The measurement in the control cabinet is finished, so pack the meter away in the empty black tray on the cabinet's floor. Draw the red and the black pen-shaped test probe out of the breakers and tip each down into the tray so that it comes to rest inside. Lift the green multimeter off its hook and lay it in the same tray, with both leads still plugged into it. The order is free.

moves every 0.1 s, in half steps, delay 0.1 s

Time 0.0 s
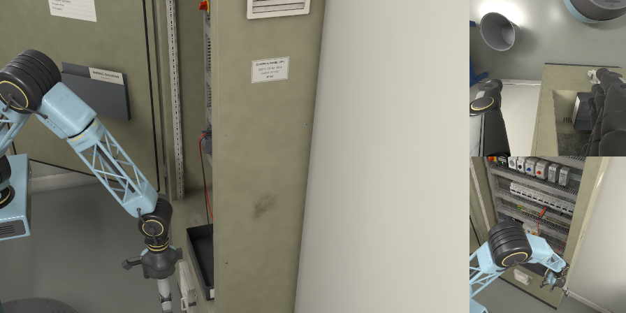C533 R453801529500600499471501596152t500408676i530590678m500590678r470590678e384639537

hold
R500498500
R500490500e500492500
R500482500e500482500
R500474500e502472500
R500466500e502464500
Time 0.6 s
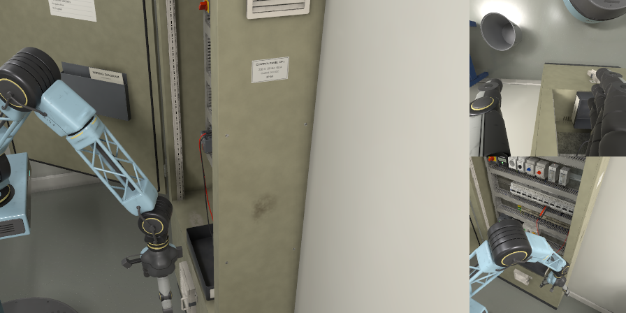C533 R453799529500600499471501596152t500408676i530590678m500590678r470590678e384637538

R500458500e500458500
R500450500e496454500
R500446500e494452501
R500452500e498456502
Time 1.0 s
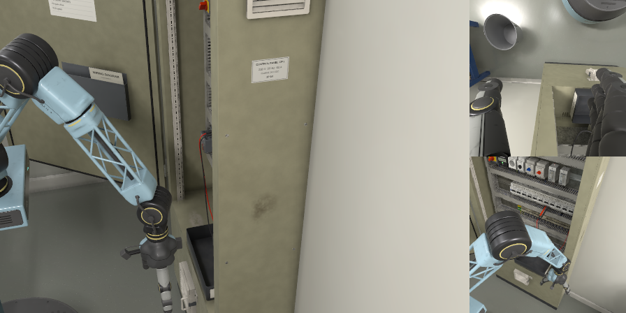C533 R453789529500600499471501596152t500408676i530590678m500590678r470590678e384628538

R500456500e498458500
R500462500e500460498
R498460500e500460500
R500462500e502460500
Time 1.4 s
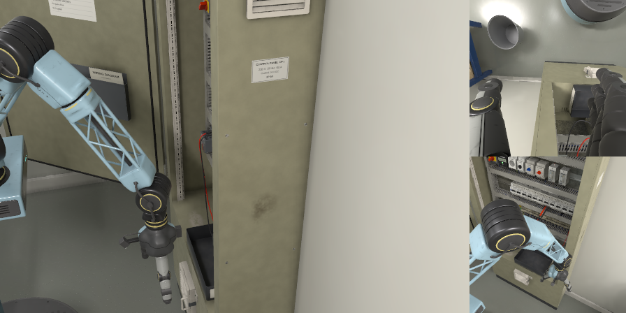C533 R453780529500600499471501596152t500408676i530590678m500590678r470590678e383618538

R500460500e502460500
R500458500e500458500
R500458500e500458500
R500458502e500458500
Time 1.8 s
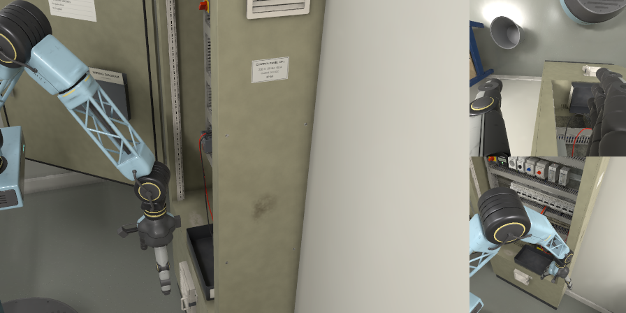C533 R453770529500600499471501596152t500408676i530590678m500590678r470590678e383609538

R500460500e500460500
R500462500e500460500
R500460500e500460500
R500456500e498458500
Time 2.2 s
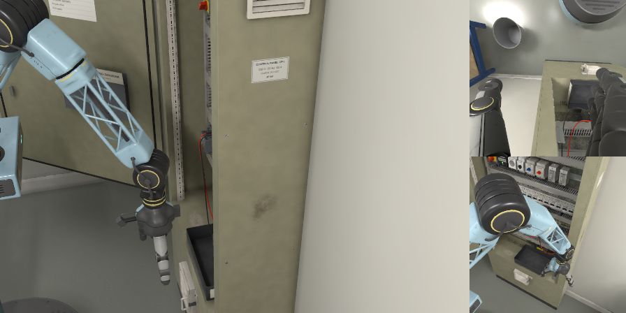C533 R453762529500600499471501596152t500408676i530590678m500590678r470590678e383600538

R500458500e500460500
R500460500e500460500
R500462500e500460500
R500462500e500460500
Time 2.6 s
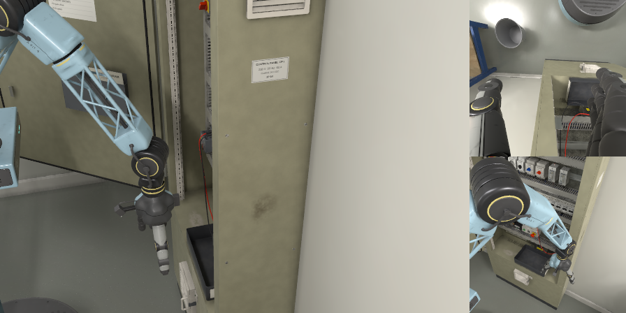C533 R453752529500600499471501596152t500408676i530590678m500590678r470590678e383591538

R498460500e500460500
R500460500e500460500
R500460500e500460500
R500462502e500460498
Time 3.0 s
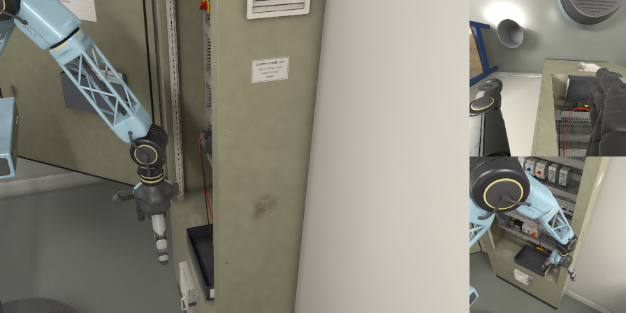C533 R453744529500600499471501596152t500408676i530590678m500590678r470590678e383583538

R500462500e502460498
R500466500e504462498
R500474500e506468499
R500482500e504480498
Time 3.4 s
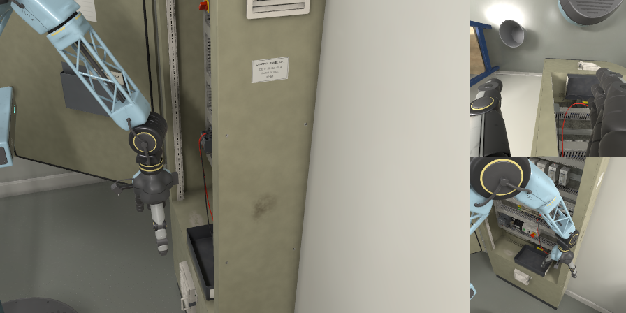C533 R453736529500600499471501596152t500408676i530590678m500590678r470590678e384574538

Re500490500
hold
hold
hold
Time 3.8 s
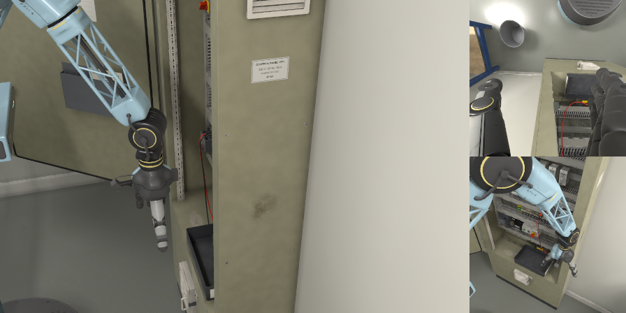C533 R453734529500600499471501596152t500408676i530590678m500590678r470590678e385571537

Ri500501500r500501500
Ri500508497r500508497
Ri500517491r500517491
Ri500528483r500528483
hold
Ri500515488r500515488
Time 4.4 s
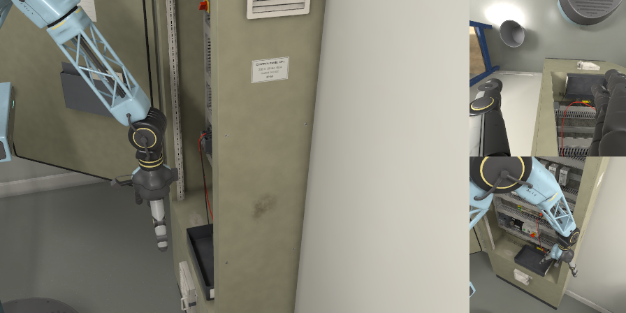C533 R453733529500600499471501596152t500408676i530608670m500590678r470608670e384571537

Ri500508493r500508493
hold
hold
R498502526506506495500t500503500m500498500
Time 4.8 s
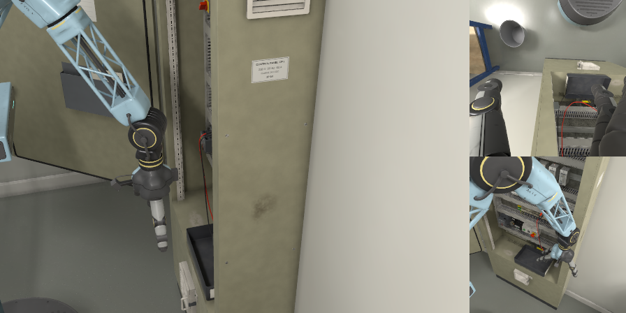C533 R453733529500600499471501596152t500407676i530624657m500590678r470624657e384571537

R497506554513512489500t500506500m500494500
R496510568515514487500t500509500m500492500
R498512574517516485500t500510500m500491500
R499512576519516486500t500510499m500490499
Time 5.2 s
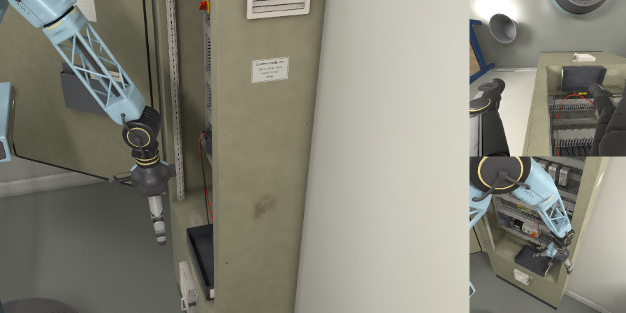C533 R452735539507600506478495597147t500414676i530625657m500584679r470625657e383571536

R497510576519516486500t500508499m500490499
R495512576519518484500t500507500m500490500
R497512578521518484500t500506500m500490500
R497512578521516484500t500507500m500489500
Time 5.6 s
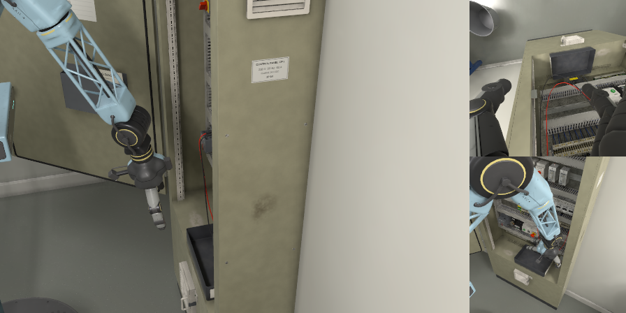C533 R452738556519596518490484598123t500424676i530625657m500571678r470625657e381571533

R498512574519516484500t500507500m500489500
R497514576519516486500t500508500m500489500
R497512578519516486500t500508500m500489500
R497512578521516484500t500508500m500489500
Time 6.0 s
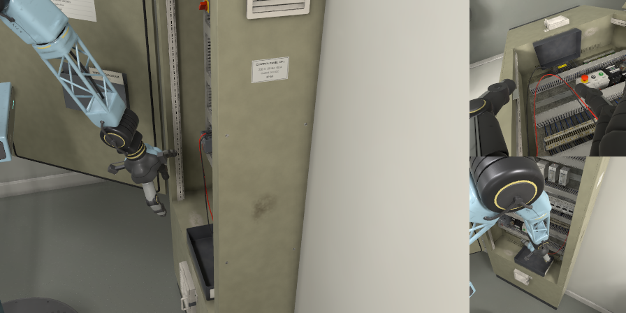C533 R452740573533590528500471596102t500432676i530625657m500557678r470625657e382577525

R497514578522516482500t500509499m500489500
R497514578522518482500t500509499m500488500e527572442
R499512578522520482500t500509500m500488500e533582443
R500508574524520482500t500509500m500488500e533596441
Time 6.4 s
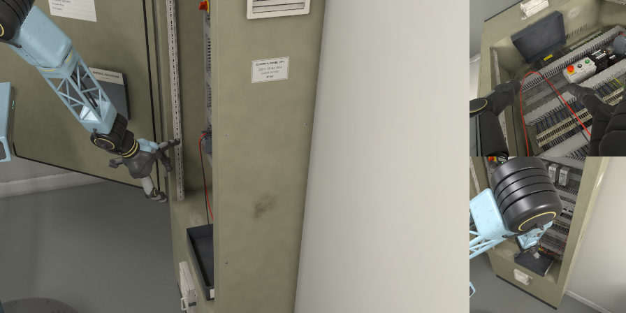C533 R452743590547581536508456590079t500442676i530625657m500544678r470625657e387588516

R502506568524520480500t500510500m500489500e535608441
R505502561524522478500t500511500m500495500
R505498553524522478500t500511500m500495500
R506494545526522480500t500512500m500496500
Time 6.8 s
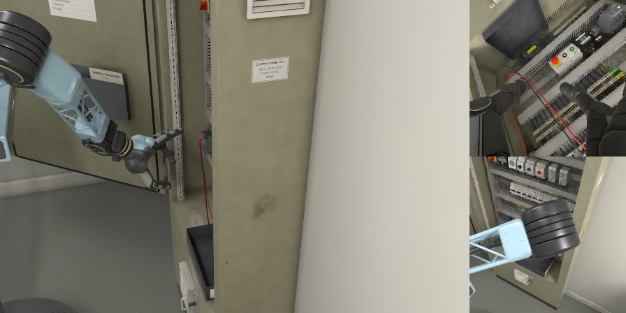C533 R453744605563567539514440579055t500453676i530625657m500531678r470625657e395609505

R509492539526522480500t500512500m500497500e522630456
R511492531524522478500t500508500m500499500
R512488523524522478500t500508498i500497503m500486496r500497503
R513484517524522478500t500501500i500500501m500499500r500500501
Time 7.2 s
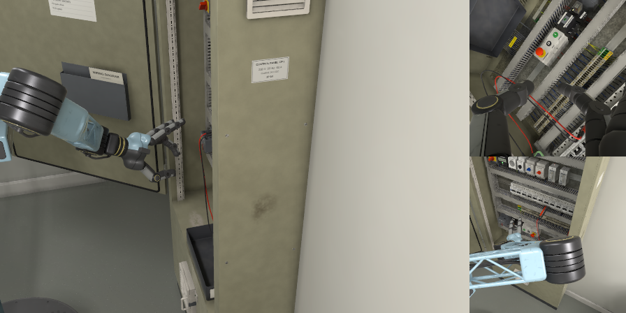C533 R455742613578550538517425564039t500465676i530625657m500528678r470625657e400634497

R515482513524522478500t500503500m500503501e506624482
R517482508524522480500
R518480504524522480500
R518478502524522478500t500502500m500501500
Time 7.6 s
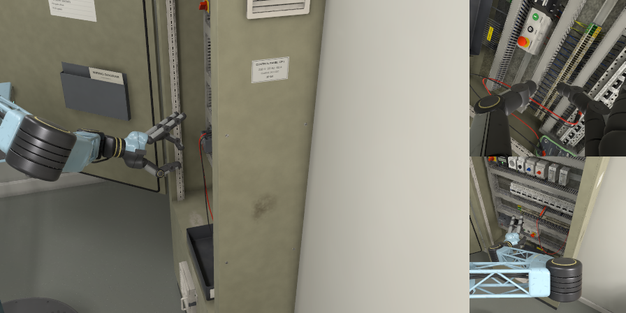C533 R459738616589532532514413547034t500469675i530624658m500526678r470624658e402658494

R518478500524522478500
R518478500524524478500i500501499r500501499e503602512
R518476502524524478500e504602520
R518478502522522480500e504594526
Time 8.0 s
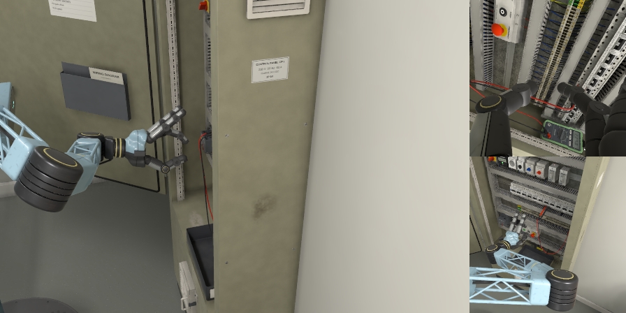C533 R463732616597513520507404528034t500470675i530624658m500527678r470624658e402679495

R518478502522522480500
R518478500524524478500
R520478502524524478500
R520478502524524480500r500502498e520560548
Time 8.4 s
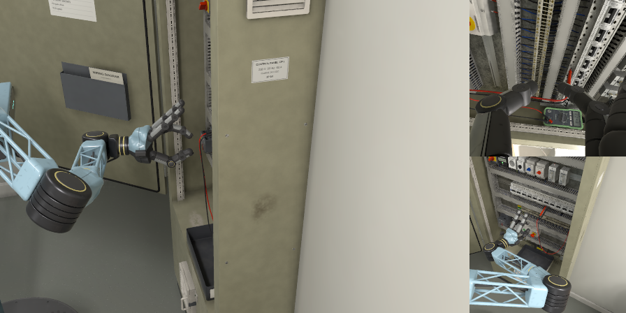C533 R466727615600497505496401510033t500471675i530623658m500527678r470623658e403697501

R518478502522522480500i500502498e539524558
R516480501519520484500e549496558
R514484503515516487500e546484550
Re525490530
